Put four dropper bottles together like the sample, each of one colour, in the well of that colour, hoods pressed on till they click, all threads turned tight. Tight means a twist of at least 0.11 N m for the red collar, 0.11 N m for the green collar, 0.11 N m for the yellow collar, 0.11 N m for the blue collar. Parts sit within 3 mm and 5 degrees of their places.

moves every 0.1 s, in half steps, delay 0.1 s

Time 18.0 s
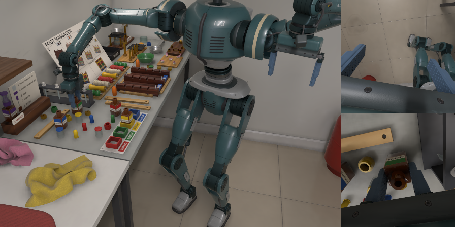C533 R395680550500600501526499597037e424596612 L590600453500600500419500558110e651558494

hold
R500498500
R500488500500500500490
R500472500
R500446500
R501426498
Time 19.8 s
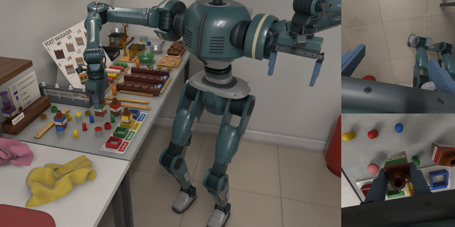C533 R433667519499600501526499597037e422589587 L590600453500600500419500558110e651558494

R574518439
R565516447
R546510462
R529506477
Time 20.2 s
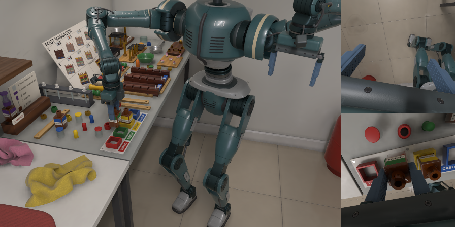C533 R449671507499600501525499597037e425591572 L590600453500600500419500558110e651558494

R512502489
R503500497
hold
hold
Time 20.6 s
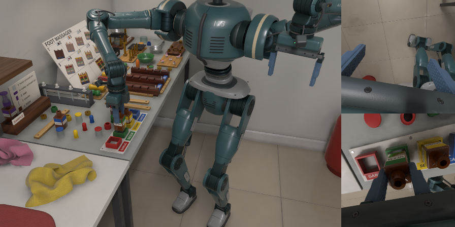C533 R451671505499600501525499597037e426591570 L590600453500600500419500558110e651558494

R502504501
R500512503e502498494
R499530502
R500542500
R500534500
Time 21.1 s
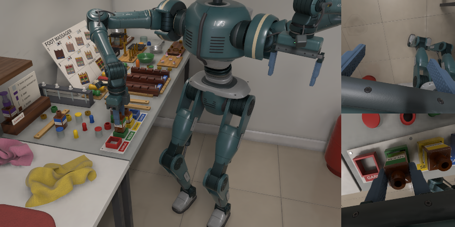C533 R451675505499600501525499597037e426593569 L590600453500600500419500558110e651558494

R500516500
R500506500
hold
hold
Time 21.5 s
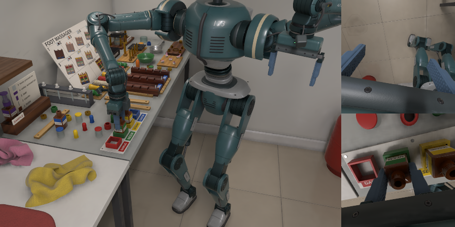C533 R451679505499600501525499597037e426594569 L590600453500600500419500558110e651558494

R500502500500500500510
hold
hold
hold
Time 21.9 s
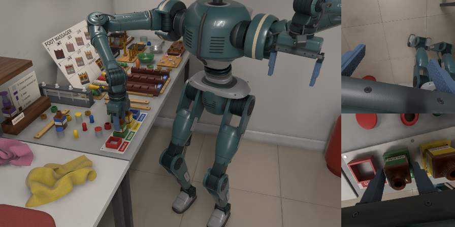C533 R451679505499600501525499597047e426594569 L590600453500600500419500558110e651558494

R500498500
R500488500
R499474502
R489456504500504500500
R472446506500510500500
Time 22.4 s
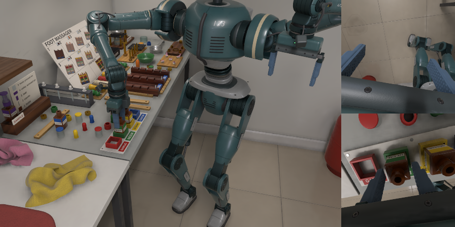C533 R450674505499600501526499597047e426592571 L590600453500600500419500558110e651558494

R447452512500520500500
R422466517500530500488
R410482520500536500500
R406492522500536500500
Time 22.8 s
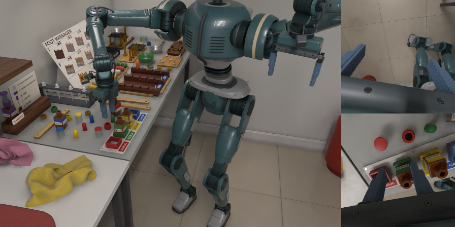C533 R435666508499600501545500589035e424589579 L590600453500600500419500558110e651558494

R406500522500536500500e496498525
R406502522500536500500
R406502522500536500500
R404504523502536501500
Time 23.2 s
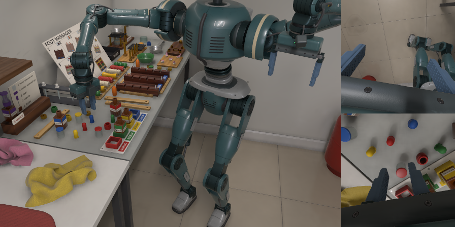C533 R415666513500600501567499574035e423590584 L590600453500600500419500558110e651558494

R406504522502536501500
R407502520499536502500
R413504520499534502500
R421502519499530502500
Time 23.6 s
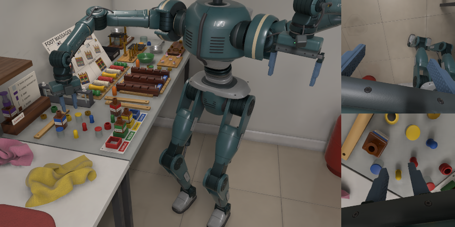C533 R395667518500600501585499553035e422592584 L590600453500600500419500558110e651558494

R442502512502522501500
R464502507502514501500
R485500503
hold
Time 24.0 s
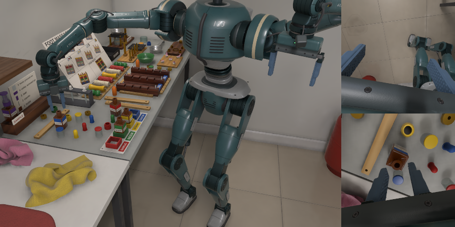C533 R386667519500600501590499543035e423594582 L590600453500600500419500558110e651558494

hold
hold
R500514500
R499528502
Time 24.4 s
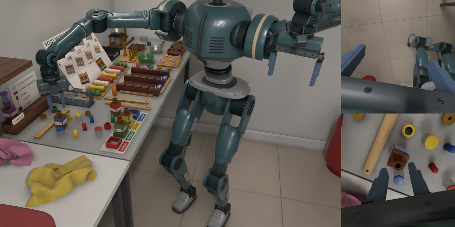C533 R386668520500600501590500543035e423594582 L590600453500600500419500558110e651558494

R499536502
R497532500
R500524500
R500514500
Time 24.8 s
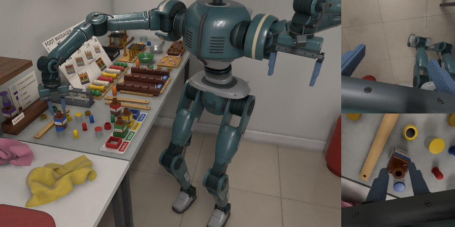C533 R386675520500600502590500543035e423597580 L590600453500600500419500558110e651558494

R500506500
hold
R500500500500500500479
hold
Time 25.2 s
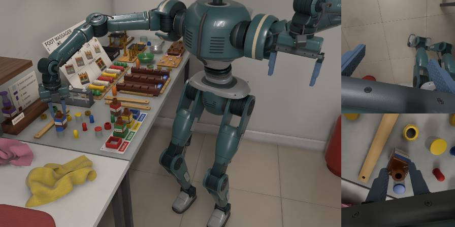C533 R386675520500600501590500543035e423598580 L590600453500600500419500558110e651558494

hold
hold
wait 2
R500498500
R500486500
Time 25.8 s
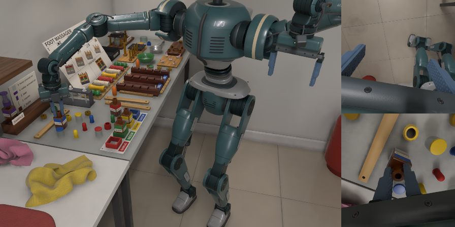C533 R386675520500600501590500543019e423598580 L590600453500600500419500558110e651558494

R500470500
R500442500
R503418500e500456516
R504408501
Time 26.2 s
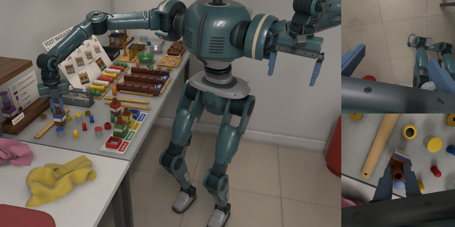C533 R386666520499600501590500543019e423592583 L590600453500600500419500558110e651558494

R513412503500502500500
R538432510
R567454518
R591480524500502500500
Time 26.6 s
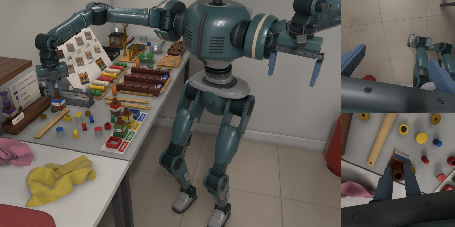C533 R392650521499600501591500543019e423585590 L590600453500600500419500558110e651558494

R604498527
R607508527500502497500
R607514527
R608516528501502498500e503498531
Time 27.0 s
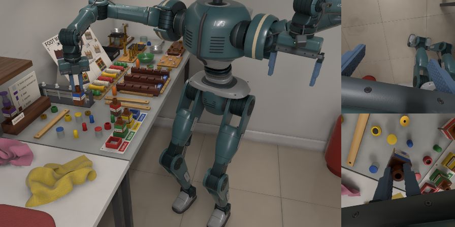C533 R413649527499600501591501541019e423585602 L590600453500600500419500558110e651558494

R608516528501502498500
R608514528
R608516528500502497500
R607522527
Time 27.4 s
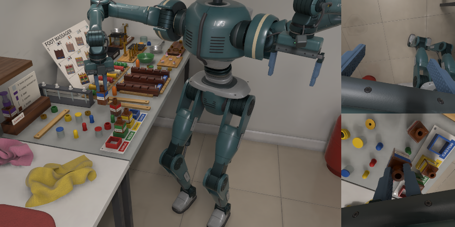C533 R437652533499600501591501540019e423586606 L590600453500600500419500558110e651558494

R602528526501502498500
R588540522500502500500
R569552517500502500500e495508471
R541546510
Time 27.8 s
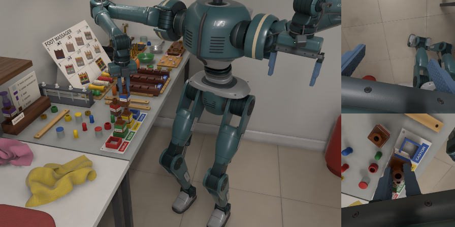C533 R457660539499600501592501539019e422587602 L590600453500600500419500558110e651558494

R516534505
R503518503
hold
hold
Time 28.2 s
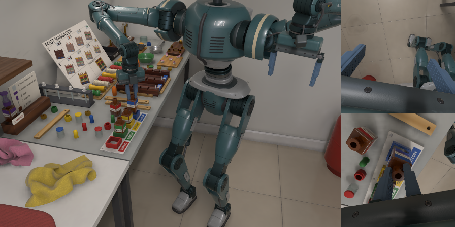C533 R460666540499600501592500539019e422589600 L590600453500600500419500558110e651558494

R500504500500502500500
R500512500
R502528501
R500540500
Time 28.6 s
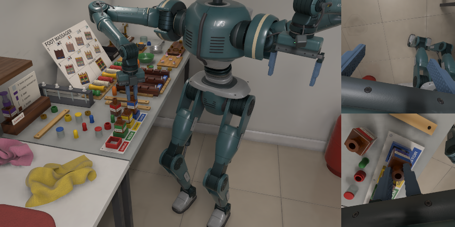C533 R460669540499600501593500538020e422590599 L590600453500600500419500558110e651558494

R500532500
R500516500
hold
hold
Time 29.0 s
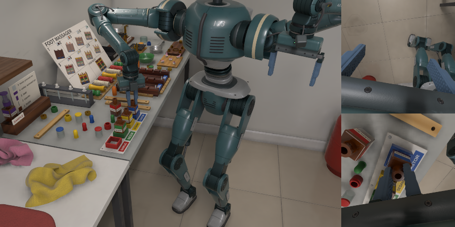C533 R461674540499600501593500538019e422592598 L590600453500600500419500558110e651558494

R500500500
hold
R500500500500500500528
hold
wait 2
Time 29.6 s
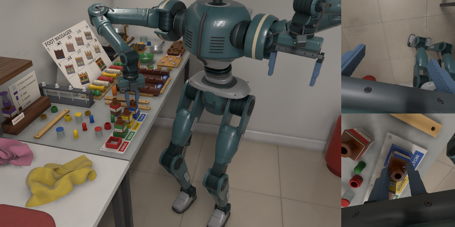C533 R461674540499600501593500538039e422592598 L590600453500600500419500558110e651558494

hold
hold
R500498500
R497488500
R493476502
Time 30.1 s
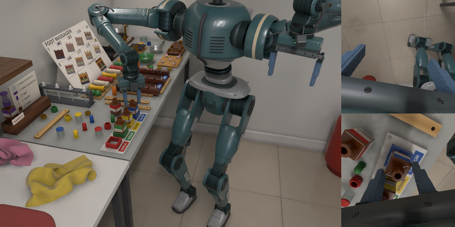C533 R461673540499600501593500538047e422592598 L590600453500600500419500558110e651558494

R483470505500488500500
R473470509500476500505
R463480511500468500500
R458490515501464498500e507496536
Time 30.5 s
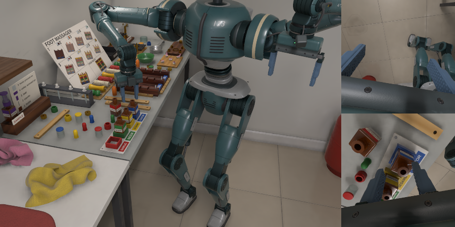C533 R456667541499600500588500548052e423590605 L590600453500600500419500558110e651558494

R456498516501462498500e507496536
R458502515500462500500
R458504515502460501500
R456506513502462501500
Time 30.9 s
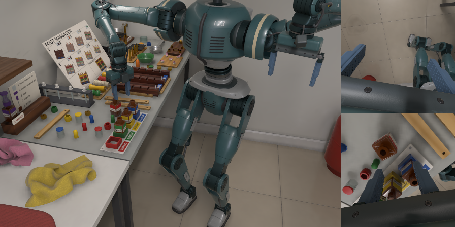C533 R447667544500600501571499571052e424590613 L590600453500600500419500558110e651558494

R466510511500468500500
R477514507500474500500
R489510504499484502500
hold
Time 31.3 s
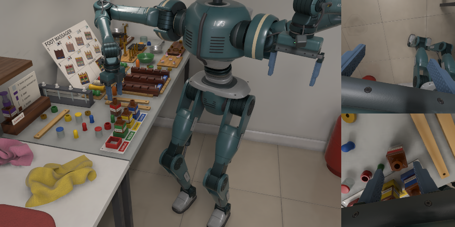C533 R440669546500600501553499585052e425592616 L590600453500600500419500558110e651558494

R500500500500500500500
hold
R501502498
R502514501500502500500
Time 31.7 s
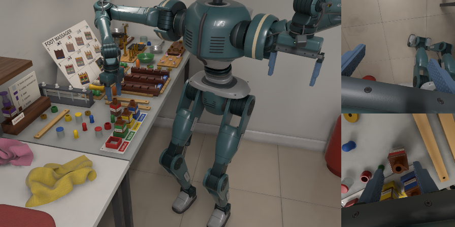C533 R440669546500600501552499585052e425592616 L590600453500600500419500558110e651558494

R502528501
R500544500500502500500
R500550500
R500538500
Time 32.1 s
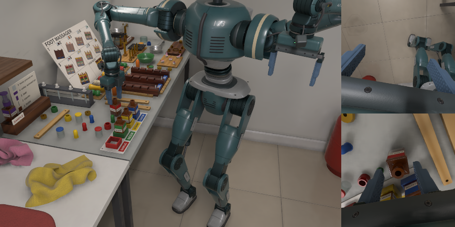C533 R440676546500600501553499585052e424594613 L590600453500600500419500558110e651558494

R498518499
R500506500e499510502
hold
hold
